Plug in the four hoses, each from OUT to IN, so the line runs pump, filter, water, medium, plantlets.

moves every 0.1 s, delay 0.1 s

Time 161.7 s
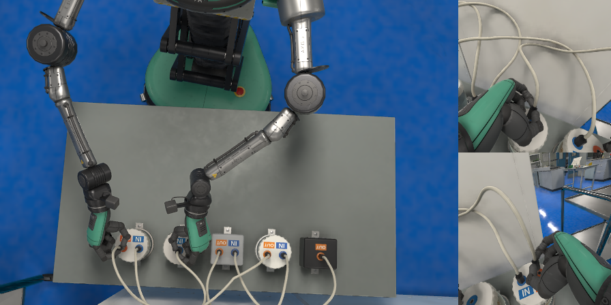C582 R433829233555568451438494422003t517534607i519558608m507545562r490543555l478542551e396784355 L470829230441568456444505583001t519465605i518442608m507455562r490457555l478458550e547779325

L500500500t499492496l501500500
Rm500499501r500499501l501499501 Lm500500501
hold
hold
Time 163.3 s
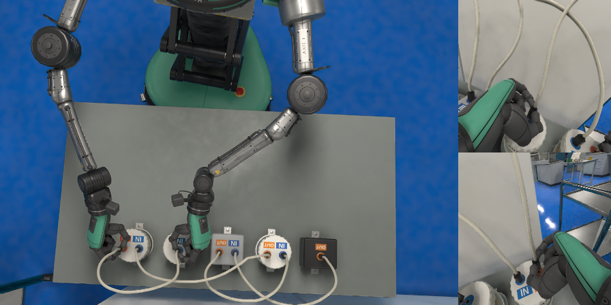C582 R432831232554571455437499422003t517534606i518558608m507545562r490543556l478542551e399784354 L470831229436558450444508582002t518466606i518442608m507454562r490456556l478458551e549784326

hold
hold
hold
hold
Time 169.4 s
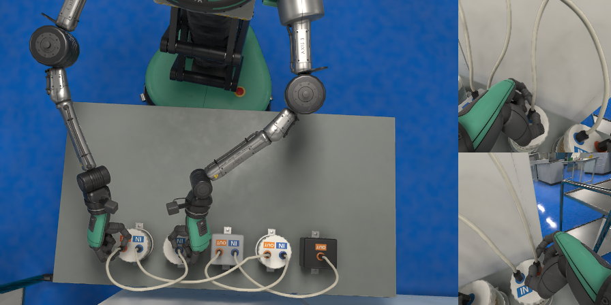C582 R432831232556570455437500422007t519532606i518563608m507543567r490542558l478540553e398783354 L470832230440569459444500583007t518469606i518437607m507457570r490459562l478459555e547783325

Rm500500506r500497504l501499506 Lm500500504r500500502l500500502
Ri499500500m500501504r500498504 Lr500500502l500500502
Rt500502500i500498500m500501503r500500505l501499504 Lt500498500i500501501r500501503l501501503
R499500500t499505500i500495500r500501503 L501499501t499495500i500504501m500500501e501496500
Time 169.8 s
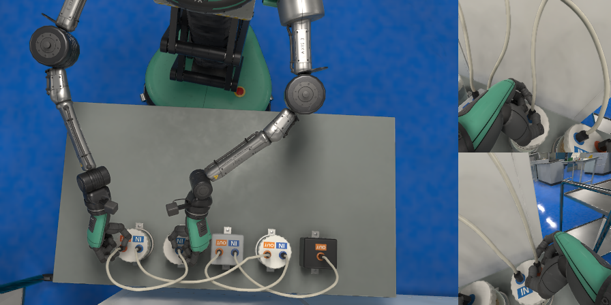C582 R432831232556570455437500422007t518531606i518562608m507543573r490539565l479539559e398783354 L470832230440569460444500583006t518468607i518437608m507457574r490459565l478460559e547783325

R498500499499500500500 L502499501i500505500
Rt500501499i500498499 L503499500t500500499i500502499
Rt501506497i501493496m500500498r500500498l500501498 Lt501494496i501506496m500500498r500500498l500500498
R500501500t500501500i500496500m499500500r500500501l500501500 Lt501500500i500504500m499500500r499500500l499500500
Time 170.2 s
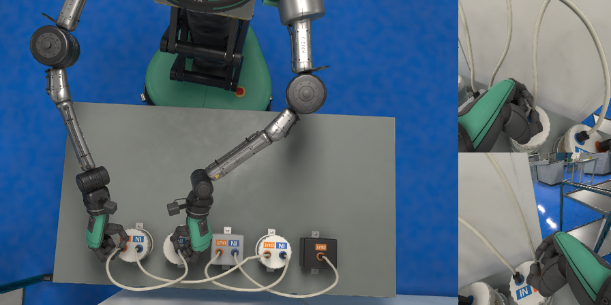C582 R432831232556569454437499422000t518536605i519557607m507544573r490540565l479539559e398783354 L471832230440569460444500583000t518464605i518442607m507457574r490460566l479461559e547782325

R500502500t500502501i500496501r500500501l500500501 L500501500t500499501m500500501l500500501
R501503501t500504498i501495498r499500500l500499500 L499503500t500498499i500503499m500500501l500500501
R502506501t502515492i503486491m500500497r500500497l500500497 L498505499t501488494i502511493m500500498r500500498l501499498
R502508501t503522485i505479484l501500497 L498507499t502480488i504519487m500500497r501500497
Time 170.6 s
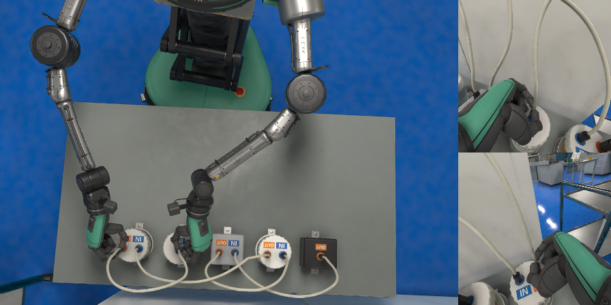C582 R432832232556569454437499422000t518537606i519556608m506543573r490540565l478539558e398784354 L471832230440569459444500583000t518463605i519443607m506457573r490460565l479461559e547783325

R502510500m501500497r500500497l501501497 L498508498t503479486i505520485m500500497l501500497
Rm500500497r500500497l501501498 L498509498m500500497r500500497l501500498
Ri504480486m500500497r500500497l500500498 Lm500500497r500500497l500500498
Rt502520487i504480487m500500497r500500497l500500498 Lt502479486m500500497r500500497l500500498
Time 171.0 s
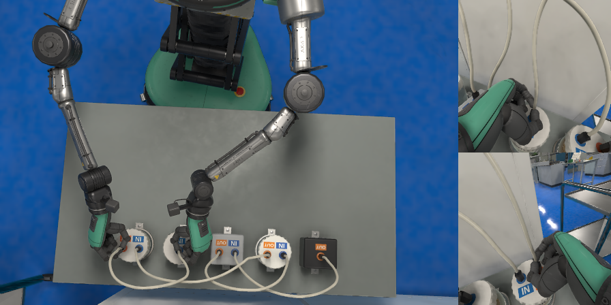C582 R433832232556569454437498422000t519539604i519555606m506543568r490540561l479540555e399784354 L471832230440569459444500583000t520463605i519443607m506457569r490460562l479460556e546783325

Rm500500497r500500497l500500498 Lm500500497r500500497l500500498
Rm500500497l500501498
Rm500500497r500501498l500501498 Lt501478485i505521486m500500497r500499497l500499498
Rm500501498l500501498
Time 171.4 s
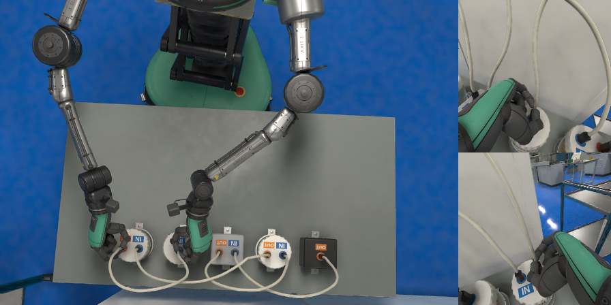C582 R433832232556569454437498422000t519539604i519555606m506543564r490540558l478541552e399784354 L470832230440569459444500583000t520463606i519443607m507457566r490460558l479460553e546783325

hold
R498509500m500501499r499501499l500501499 L498508500m500499498r499499499l500499498
R498511499 L498510500
R498513499r500501499 L498512501
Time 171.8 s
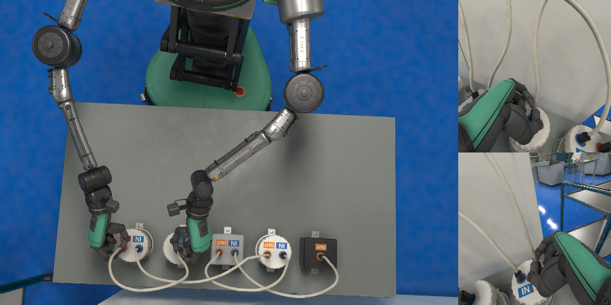C582 R433832232556569454437498422000t519539604i519555606m506545563r490541557l478542551e399784354 L470832230440569459444500583000t520462606i519444607m507456563r490459557l478459551e546783325

R498515499r500502499 L497514501m500499500r500498499
R498517499 L497516500
R498518499 L498517499
R497519499t502520488 L499518499
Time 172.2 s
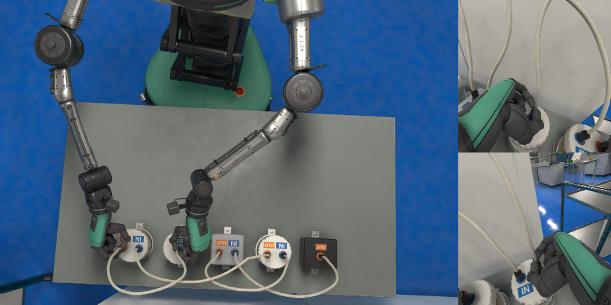C582 R433833232556569453437498422000t519539604i519555606m506545563r490543556l478542551e400785354 L470833230440568459444501583000t522463606i519444605m507455563r490457556l478459551e545784326

hold
hold
R498515499 Li504519489
hold
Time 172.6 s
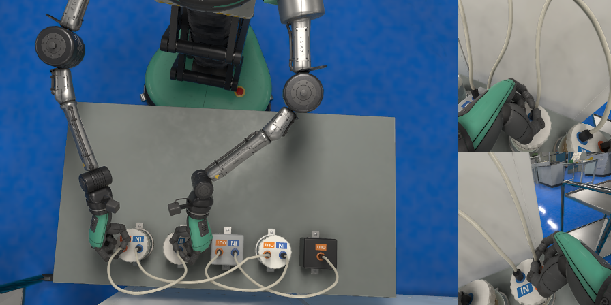C582 R433834232556569453438498422000t519539604i519555606m506545563r490543556l478542551e400785354 L471834230440568459444501583000t523463606i519445605m507455563r490457556l478459551e546784326

hold
hold
hold
hold
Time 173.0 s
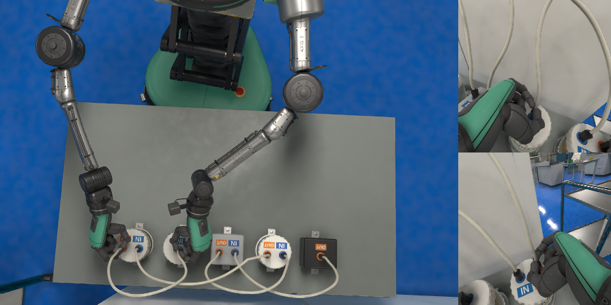C582 R433834232556569453437498422000t519539604i519555606m506545563r490543556l478542551e400785353 L471834230440568459444501583000t523463606i519445605m507455563r490457556l478459551e546784326

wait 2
R499507500501500500500t502518489i504482488 L499506500501500500500t500479486i504518490l500500501
R500501501500500500500t500509496i501491495m500499504r500499502l501498502 L500500500t498489492i502508496m500501504r500501502l501501502
R500500501t499496501i499505500m500499509r500498506l501498506 L499499500500500500500t496503499i499495501m500501507r500502507l501502505
Rt498488502i498513501m500499510r500498509 L499498501t495510500i498488503m500502508r500502506l501502507
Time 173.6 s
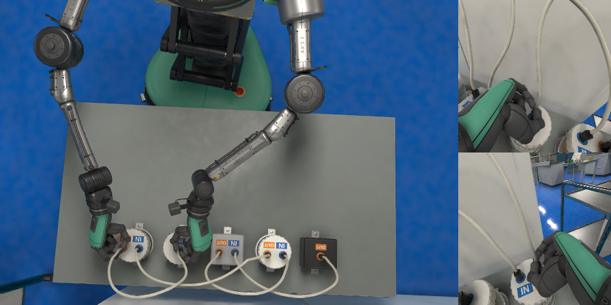C582 R433833232556569453438498422000t518538604i519555606m506544565r490542557l478541552e399785354 L471834230440569459444500583000t523463606i521445605m507456565r490458557l478459552e547784326

R496500504t499489502i498514502l500499503 L504497503t495512501i497486502m500500507l500501506
R491496508t500490502i499509501r500499504l500500502 L510496507t497509502i498491501r500500502
R482492516t500497501i500502501m500500501l500500502 L520493513t499503500i499498500r500500502l500500502e527492503
R476488523i500499500r500500501 L527489521r500500502e538489506
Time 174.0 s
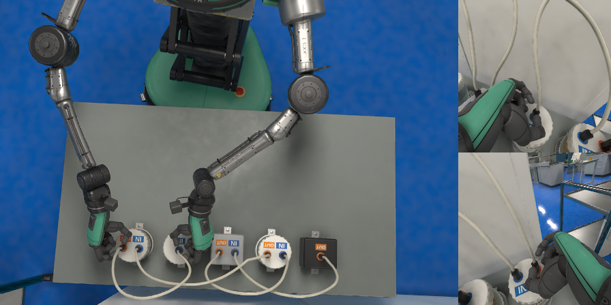C582 R430832234556569453437498422015t517526606i517569608m506543574r490540565l478540557e393785358 L473832232440568459444500583015t517474607i517431608m507456574r490459563l478461559e553783326

R473484532l500500501e460489527 L530483529r500500502
R474481537l500500501 L530480534
R476480536 L528480533r500501501
R480483532 L524483529
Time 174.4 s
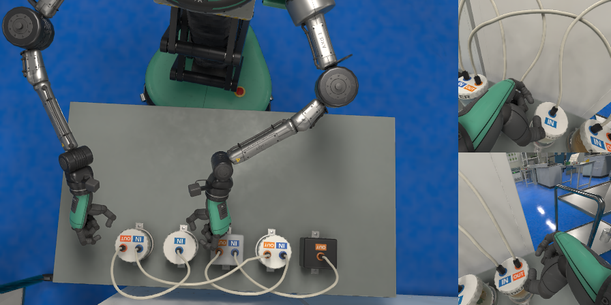C582 R419825248555568453437498422014t517526607i517568608m506543574r490540566l478540559e377780370 L486825244440568458443501582015t517474606i517432608m507456574r490459565l478461560e572778332

R485488523l501499501 L517488521
R491493514 L510492513
R496497506 L504496505
hold
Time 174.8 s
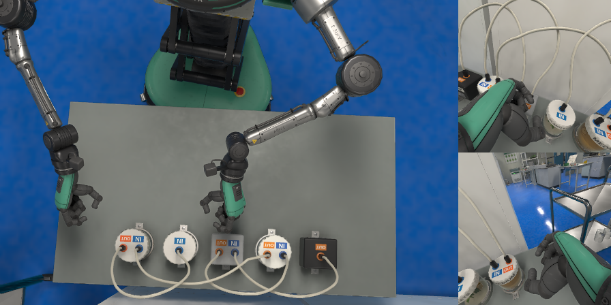C582 R413821256556569453437498422014t517526607i517568608m506543574r490540566l479539560e371779377 L492820253440568458444500583015t517474606i517432608m507456574r490460566l478461560e579777336

hold
hold
L500500501
hold
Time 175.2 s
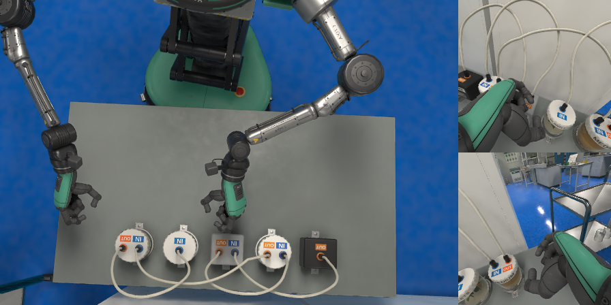C582 R413821256556569453437498422014t517526607i517568608m506543574r490540566l479539560e371778377 L492820252440568459444500583015t517474606i517432608m507456574r490460566l478461560e579777336

hold
hold
hold
hold
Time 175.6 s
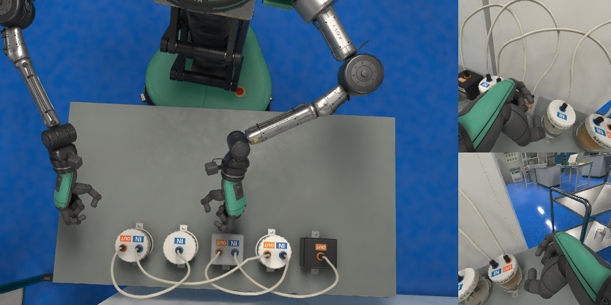C582 R413821256556569453437498422014t517526607i517568608m506543574r490540566l479539560e371778377 L492820253440568459444500583015t517474606i517432608m507456574r490460566l478461560e579777336

hold
hold
L500500500
hold
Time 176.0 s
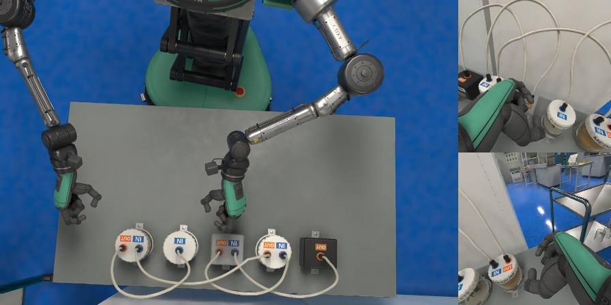C582 R413821256556569453437498422014t517526607i517568608m506543574r490540566l479539560e371778377 L492820253440568459444500583015t517474606i517432608m507456574r490460566l478461560e579777336

done
